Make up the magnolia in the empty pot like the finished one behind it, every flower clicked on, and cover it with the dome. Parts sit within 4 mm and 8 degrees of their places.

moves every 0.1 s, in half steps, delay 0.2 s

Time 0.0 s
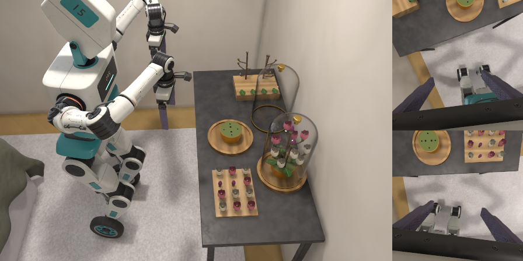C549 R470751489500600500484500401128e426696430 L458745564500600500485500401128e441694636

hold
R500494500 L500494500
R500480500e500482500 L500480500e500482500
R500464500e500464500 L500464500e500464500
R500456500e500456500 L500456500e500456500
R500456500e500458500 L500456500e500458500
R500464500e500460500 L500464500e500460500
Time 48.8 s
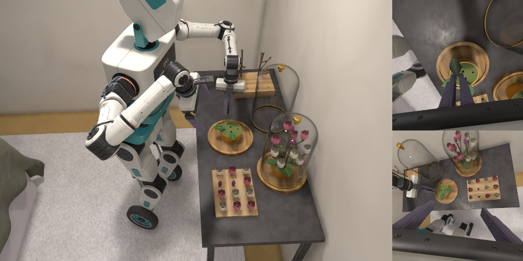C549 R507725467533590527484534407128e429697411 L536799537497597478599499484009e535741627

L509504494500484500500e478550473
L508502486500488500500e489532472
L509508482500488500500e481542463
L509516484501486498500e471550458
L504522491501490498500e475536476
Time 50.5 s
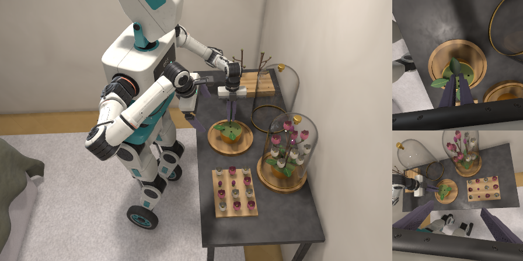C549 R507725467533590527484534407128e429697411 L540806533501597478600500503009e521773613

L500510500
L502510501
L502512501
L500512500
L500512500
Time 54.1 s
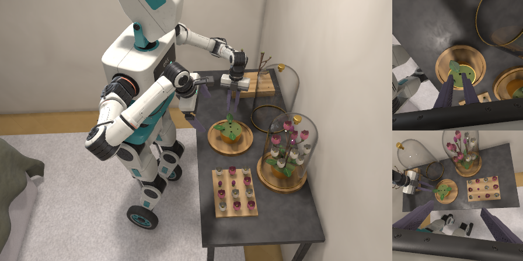C549 R507725467533590527484534407128e429697411 L541796542493597479595500467022e527762621

L509500564499570502500e499460542
L509504564500570500500e494474531
L509510564500572500500
L511514566502572501500e496476525
L511514566502570501500e498468526
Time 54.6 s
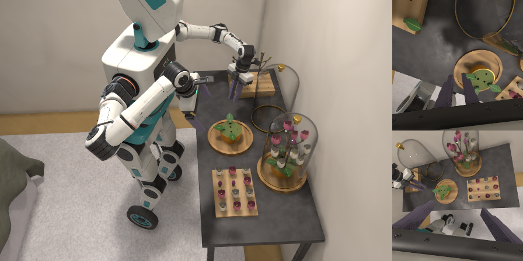C549 R507725467533590527484534407128e429697411 L543796559481597487555500417022e528750634

L513512565500570500503
L513514565500572500500
L513516565500572500500
L515514564500570500500
L515516564501570498500
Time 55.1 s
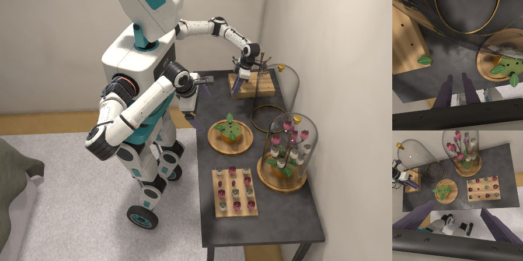C549 R507725467533590527484534407128e429697411 L547800577476597502491500400025e526744641

L515520564503570500500
L516522562502570501500
L515524559500572500500
L515528556500572500500
L516530555501570498500
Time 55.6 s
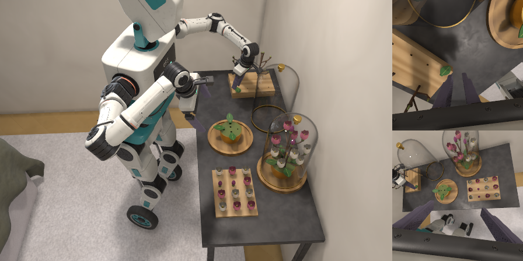C549 R507725467533590527484534407128e429697411 L551805595482597516431500427025e523742646

L516530552501566498500
L512526544500556500500
L511522536500546500500
L508514523500532500500
L505508514500520500500
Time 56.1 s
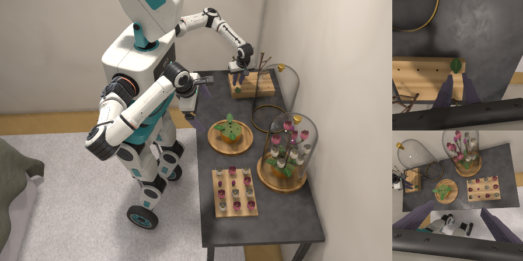C549 R507725467533590527484534407128e429697411 L554813609495597524402500479025e516739654

L502504507500510500500
hold
hold
hold
L500506500
L500514500500500500497
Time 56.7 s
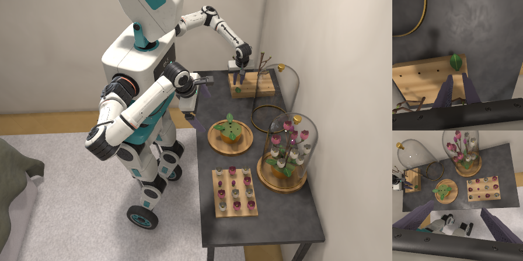C549 R507725467533590527484534407128e429697411 L555815612498597524400500492025e514737656

L497526500
L497532500
L498526499
L500518500
L500510500500500500497
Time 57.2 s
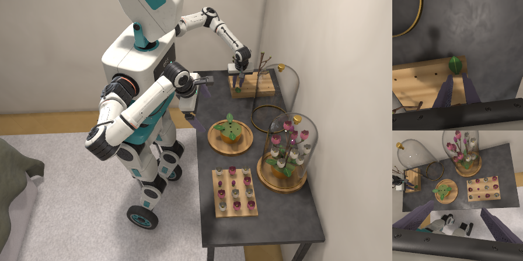C549 R507725467533590527484534407128e429697411 L555820612498597524400500492022e514739656

hold
hold
L500500500500500500497
hold
L500500500500500500497
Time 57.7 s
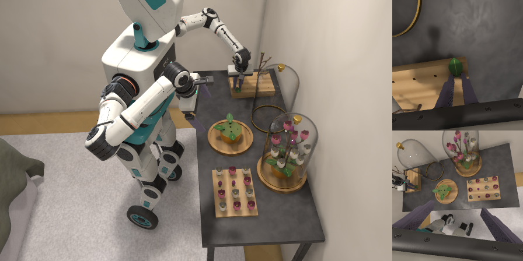C549 R507725467533590527484534407128e429697411 L555822612498597524400500492016e514740655

hold
L500500500500500500497
hold
L500500500500500500497
hold
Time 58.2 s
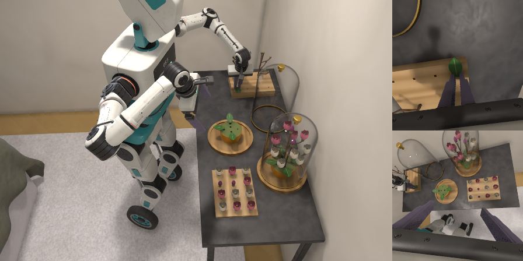C549 R507725467533590527484534407128e429697411 L555822612498597524400500492011e514740655

hold
L500488500
L500476500
L500468500
L500460500
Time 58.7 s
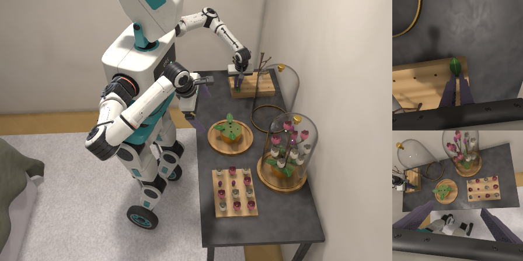C549 R507725467533590527484534407128e429697411 L555820612498597524400500492009e514740655

L501452498
L499446494500498500500
L497446478500488500500e513488492
L495448461500476500500
L493446437500464500500
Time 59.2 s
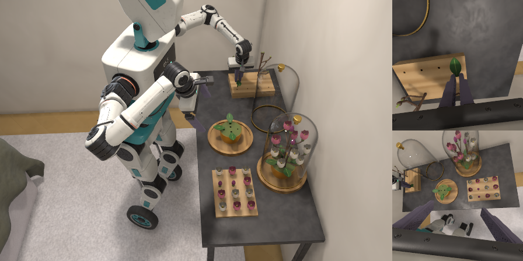C549 R507725467533590527484534407128e429697411 L555808611498597524400500490009e514736657

L489444419499452502500e552510444
L487450405499446502500e560486437
L487458395500444500500e561470433
L486472389500444500500e557462428
L486486386500444500500e549468425
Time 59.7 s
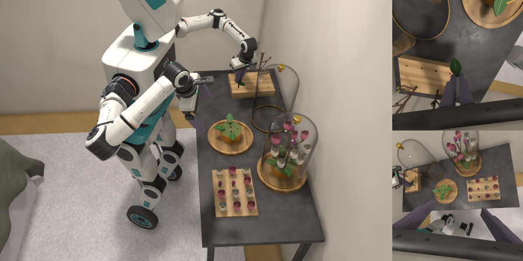C549 R507725467533590527484534407128e429697411 L552794590489597521412500452009e526735645

L487494385498444499500e541486423
L488500383498446499500
L487510385498444499500
L488520386497444500500
L490534394498446499500
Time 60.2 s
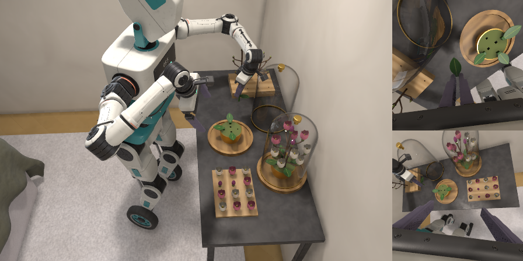C549 R507725467533590527484534407128e429697411 L549791558480597513448501414009e539730623

L491546403498448499500
L492548421498456499500
L496542439498464499500
L497530458498474499500e498510479
L498518473498484499500
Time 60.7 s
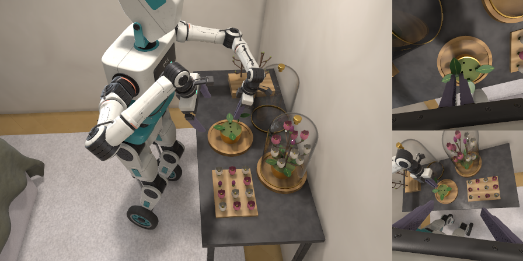C549 R507725467533590527484534407128e429697411 L546801532477597503493501400009e542737604

L500508487
hold
hold
hold
hold
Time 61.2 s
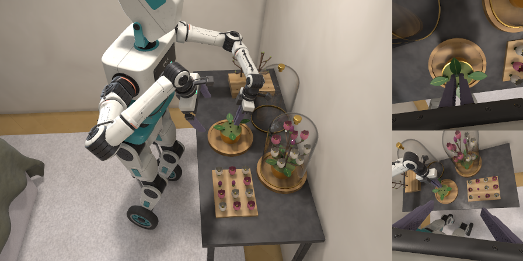C549 R507725467533590527484534407128e429697411 L546805527477597500503501400009e542739600

L499504502500498500500
L499508502
L502510501
L502512501
L500512500
L500512500
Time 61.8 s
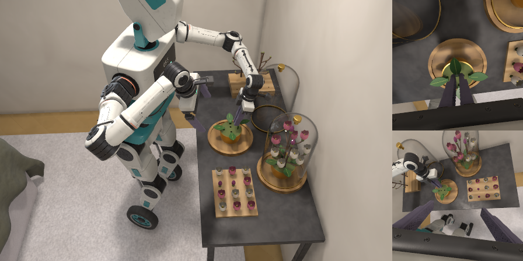C549 R507725467533590527484534407128e429697411 L546806527477597499504500400009e542739600

L500510500
L500510500
L500512500
L500512500
L500512500
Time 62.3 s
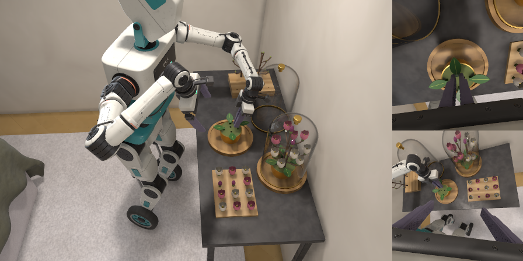C549 R507725467533590527484534407128e429697411 L546809527477597499504500400009e541741600

L500512500
L500510500
L500510500
L500510500
L500512500
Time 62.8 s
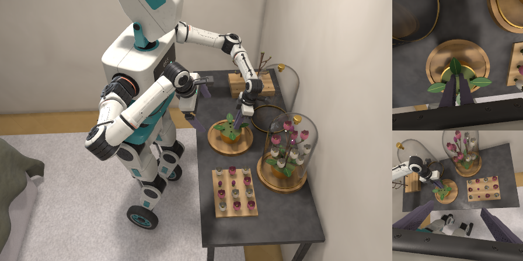C549 R507725467533590527484534407128e429697411 L546812527477597499504500400009e541742600

L500510500
hold
hold
L500502500500500500513
L500500500
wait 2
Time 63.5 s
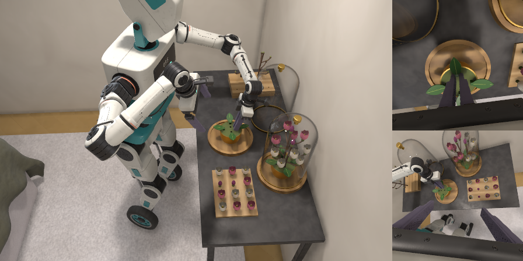C549 R507725467533590527484534407128e429697411 L546814527477597499504500400009e540743600

L500498500
hold
hold
hold
L500488500
L500472500
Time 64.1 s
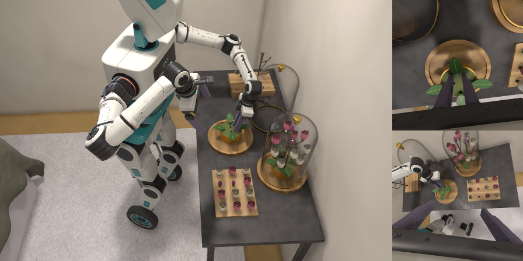C549 R507725467533590527484534407128e429697411 L546814527477597499504500400022e540743600

L500448500
L500430503
L502424514
L504426528501500498500
L507444553501498496500e503464550
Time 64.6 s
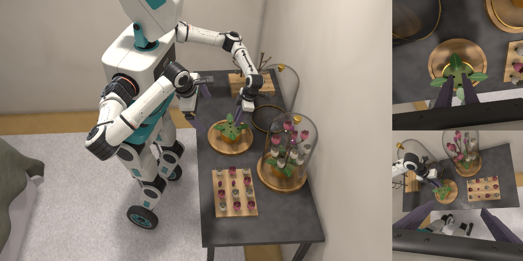C549 R507725467533590527484534407128e429697411 L546804528477597499504500400022e542739601

L513464580501496496503
L517476603500496493500
L523480615502498491500
L529482617503498492500
L536480615502496494504
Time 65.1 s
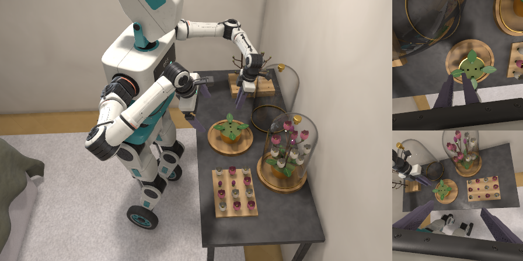C549 R507725467533590528484534407128e429697411 L548790545482598499506500400022e540731618

L543480613500496493500
L547482613502496491500
L547482613503496492500
L547482613503496492500
L550482613503496490500e456478552
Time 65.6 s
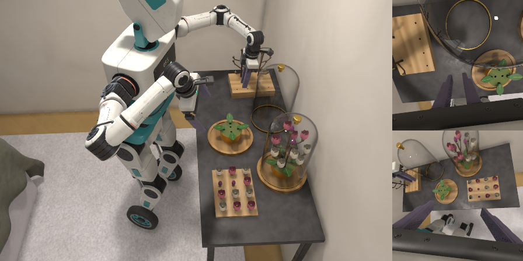C549 R507725467533590528484534407128e429697411 L559784577490600499510500400026e529728643

L551482611503496490504
L554480611503496492500
L558482609503496492500
L563482605503496490500
L562484600503496490500
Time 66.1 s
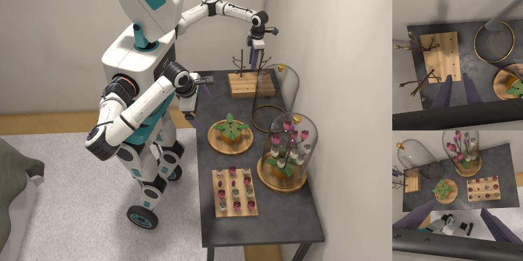C549 R507725467533590527484534407128e429698411 L572779608498600500513501401030e517723656

L559486587503496492500
L553490573503498492500
L539498552
L523508532501498496500
L512518514
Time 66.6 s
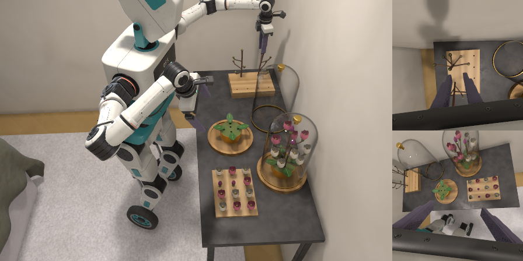C549 R507725467533590527484534407128e429698411 L588775634505600502517501401030e515722658

L504524505
L503518500
hold
hold
hold
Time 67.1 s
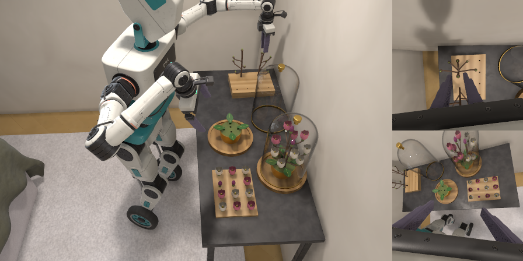C549 R507725467533590527484534407128e429698411 L591779638507600502517501402030e515723657

L498512499
L497526500500500500496
L497546500
L497556500
L496550499e490500507
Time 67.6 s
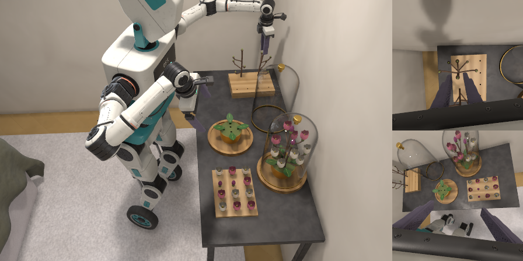C549 R507725467533590527484534407128e429697411 L591783638507600502517501402030e515724658

L497534498500500497500
L500514500
hold
L500500500
L500500500500500500496
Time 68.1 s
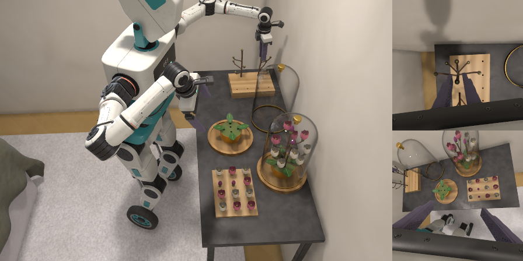C549 R507725467533590527484534407128e429697411 L591793638508600502517501402026e513725659

hold
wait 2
L500500500500500500496
hold
L500500500500500500496
hold
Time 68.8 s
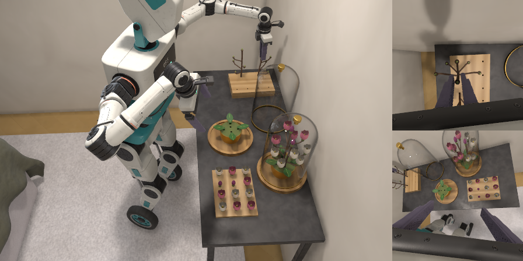C549 R507725467533590527484534407128e429697411 L591793638508600502517501402018e513725659

L500500500500500500496
hold
L500500500500500500497
hold
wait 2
L500488500
